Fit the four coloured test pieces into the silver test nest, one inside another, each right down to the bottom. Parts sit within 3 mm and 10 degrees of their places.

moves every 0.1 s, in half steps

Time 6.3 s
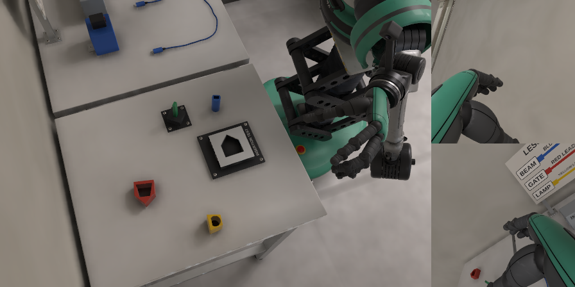C565 R492656457496521402400501504096t515488623i521606624m504606625r487607622l472604602e552699561 L547639315409529470484542589096t515512623i521394624m504394625r487393622l472396602e616716337

hold
R502494500 L502494500e492500502
R502482501e505478503 L504482501e477494508
R504466501500500502500e510460506 L504468501500500502500e470484514
R505452503e511448503 L504454501e469470516
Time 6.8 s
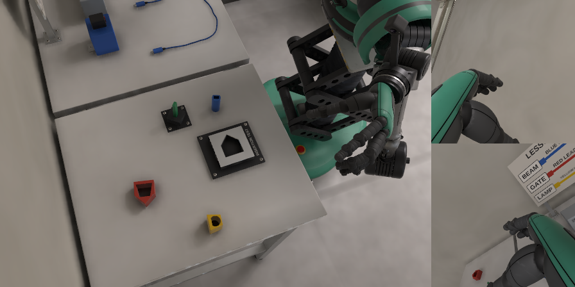C565 R493651457496521402400500504096t515488623i521606624m504606625r487607622l472604602e552695562 L548634315409529470483542589096t515512623i521394624m504394625r487393622l472396602e612714338

R504446501e510444500 L504446501e468460514
R502444501e508444500 L502444501e472456513
R498452500e510448500 L499454502e481460515
R498456500e510450500 L498456500e484462517
R498458500e510452500 L498456500e484464518
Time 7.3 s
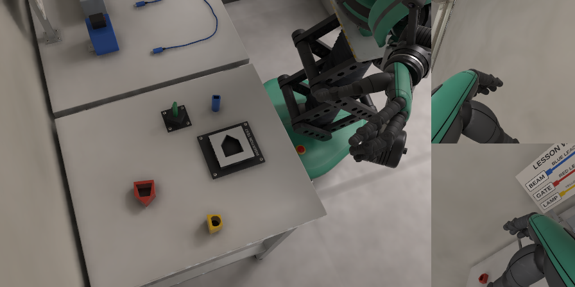C565 R493637457496521402400500504096t515488623i521606624m504606625r487607622l472604602e554681561 L549621315409529469483542589096t515512623i521394624m504394625r487393622l472396602e606703342

R500458500e510452500 L500456500e486464520
R500458500e510452500 L500456500e484464520
R498456500e510452500 L498456500e483462521
R498456500e508450500 L498456500e481460521
R498458500e508452500 L496458501e479462524
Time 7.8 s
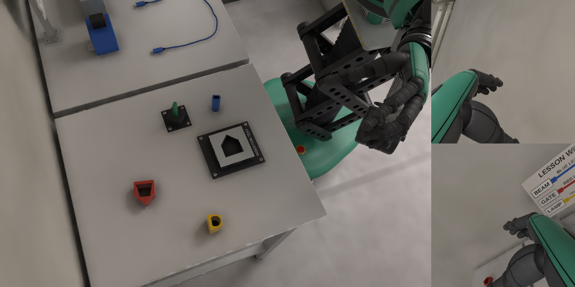C565 R493626457496521402400500504096t515488623i521606624m504606625r487607622l472604602e557668561 L548609315409529470483542589096t515512623i521394624m504394625r487393622l472396602e601692347

R498462500e508454500 L496460499e476464527
R498468500e511456501 L496466499e475470533
R498478500500502498500e511462503 L498476500500500498500e479480538
R498492500e509480502 L498492500e479492532
Le486500518
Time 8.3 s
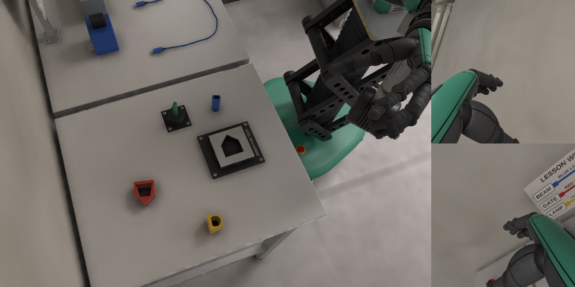C565 R493620457495521402400501505096t515488623i521606624m504606625r487607622l472604602e559658561 L548604315409530470484542589096t515512623i521394624m504394625r487393622l472396602e595685355

hold
hold
hold
B501501500
B506508500
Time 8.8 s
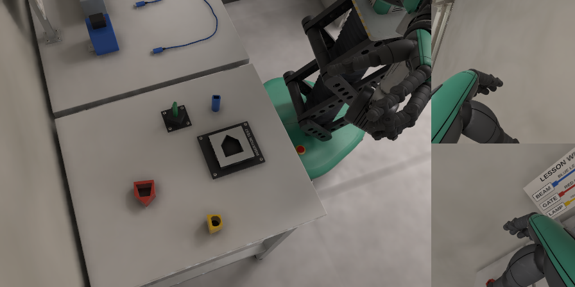C565 R492620457495521402400501505096t515488623i521606624m504606625r487607622l472604602e559658561 L547603315409530469484542589096t515512623i521394624m504394625r487393622l472396602e595686355

L500498500 B514520500
B523532500
R491502482 B528538500
B529539500
B524533500
